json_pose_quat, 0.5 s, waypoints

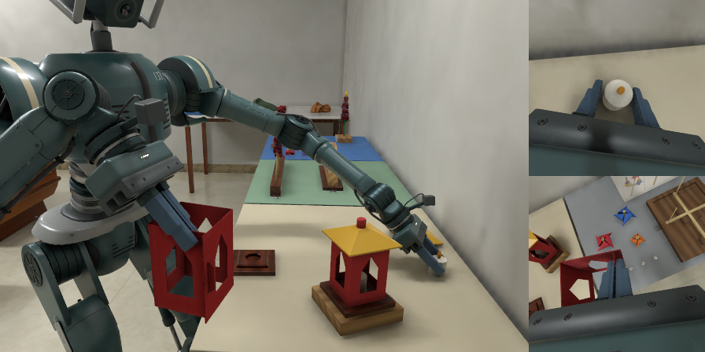R 479 -235 300, 62 16 -76, 26 -97 1, 1. L 690 376 27, 73 5 -68, 9 -100 2, 44. Base. Camera 787 -539 510, -52 80 -30, 84 54 -1
{"right": {"position": [0.479, -0.235, 0.300], "rotation": [0.042, -0.931, -0.124, -0.341], "gripper": 0.001}, "left": {"position": [0.690, 0.376, 0.027], "rotation": [0.010, -0.915, -0.046, -0.401], "gripper": 0.044}, "base": [0.000, 0.000, 0.000]}

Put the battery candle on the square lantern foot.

{"right": {"gripper": 0.000}, "left": {"position": [0.687, 0.374, 0.046], "rotation": [0.008, -0.915, -0.042, -0.401], "gripper": 0.031}}
